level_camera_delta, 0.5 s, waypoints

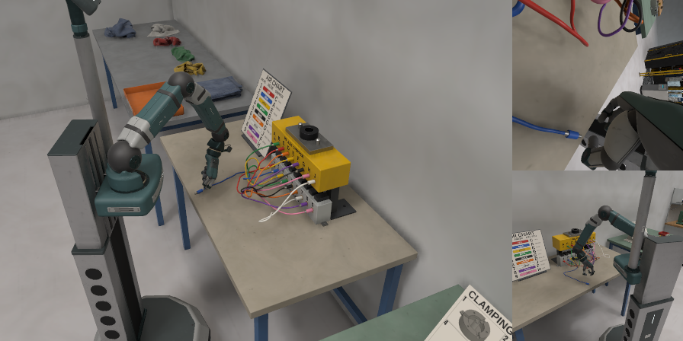R -250 1174 1639, -56 81 13, 18 28 -94, 18, tips 17 24 106, 17 70 108, 6 44 75. Base. Camera 2060, -1 56 83, 100 1 0

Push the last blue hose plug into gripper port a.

R484527508478494516499t500500500i500501500m500500501 B500500500
